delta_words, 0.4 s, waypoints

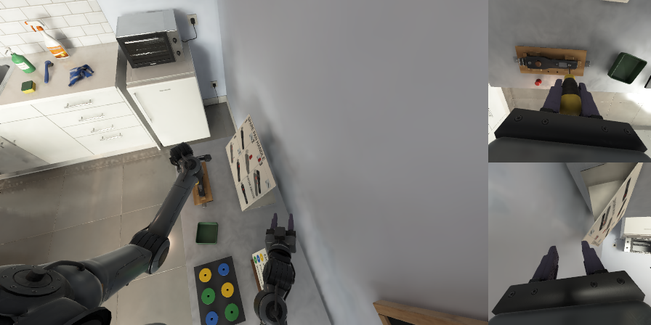R 144 713 170, 24 46 85, -95 29 11, 46. L -234 813 381, 0 100 -2, 14 -1 -99, 30. Base. Camera 1012, 0 87 50, 100 0 0

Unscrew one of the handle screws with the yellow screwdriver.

R right 0 L right 0 cw 54 close 30 B500500500
